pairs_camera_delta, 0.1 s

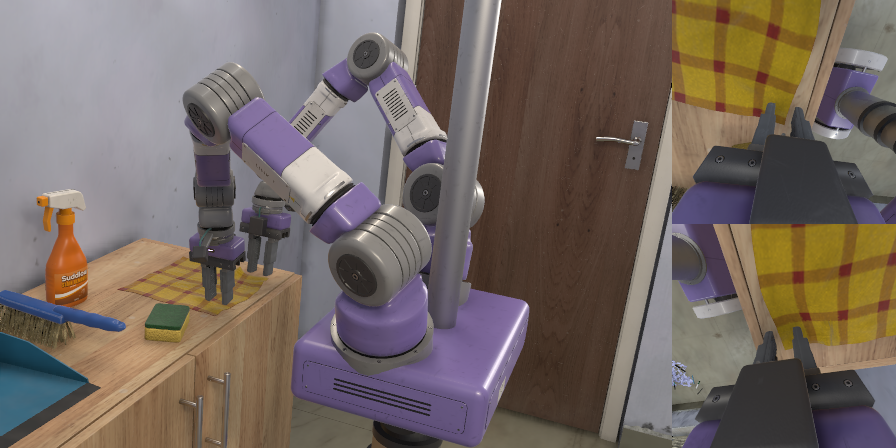R -160 93 1730, -13 97 18, -92 -19 34, 26. L -226 136 1579, -3 90 43, 92 18 -33, 26. Camera 668, 8 -95 -31

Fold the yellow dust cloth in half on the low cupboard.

R: position x=-1 y=+15 z=+6 | L: position x=-1 y=+15 z=+6 rotation rx=+0.0 ry=+0.0 rz=+0.1
